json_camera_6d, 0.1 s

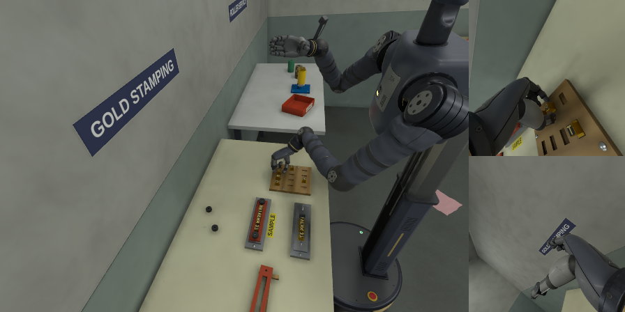R 192 -383 839, -29 50 -82, -94 -29 15, 96, tips 15 -12 123, 21 106 124, 4 106 125, -13 107 122, -28 104 102. L 219 72 1193, 0 93 36, 97 9 -24, 15, tips 15 -25 125, 15 -68 125, 6 -43 74, -10 -40 66, -22 -39 60. Base. Camera 1726, -9 -76 -65
{"right": {"position": [0.192, -0.383, 0.839], "rotation": [0.160, -0.816, -0.556, -0.945, -0.290, 0.154], "gripper": 0.096, "thumb": [0.015, -0.012, 0.123], "index": [0.021, 0.106, 0.124], "middle": [0.004, 0.106, 0.125], "ring": [-0.013, 0.107, 0.122], "little": [-0.028, 0.104, 0.102]}, "left": {"position": [0.219, 0.072, 1.193], "rotation": [0.259, -0.346, 0.902, 0.966, 0.095, -0.241], "gripper": 0.015, "thumb": [0.015, -0.025, 0.125], "index": [0.015, -0.068, 0.125], "middle": [0.006, -0.043, 0.074], "ring": [-0.010, -0.040, 0.066], "little": [-0.022, -0.039, 0.060]}, "base": [0.000, 0.000, 0.000]}

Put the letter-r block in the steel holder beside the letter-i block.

{"right": {"position": [0.192, -0.383, 0.840], "rotation": [0.160, -0.816, -0.556, -0.945, -0.290, 0.154], "gripper": 0.096, "thumb": [0.015, -0.012, 0.123], "index": [0.021, 0.106, 0.124], "middle": [0.004, 0.106, 0.125], "ring": [-0.013, 0.107, 0.122], "little": [-0.028, 0.104, 0.102]}, "left": {"position": [0.219, 0.072, 1.193], "rotation": [0.260, -0.347, 0.901, 0.966, 0.094, -0.242], "gripper": 0.010, "thumb": [0.015, -0.031, 0.125], "index": [0.015, -0.063, 0.125], "middle": [0.006, -0.043, 0.074], "ring": [-0.010, -0.040, 0.066], "little": [-0.021, -0.039, 0.060]}, "base": [0.000, 0.000, 0.000]}
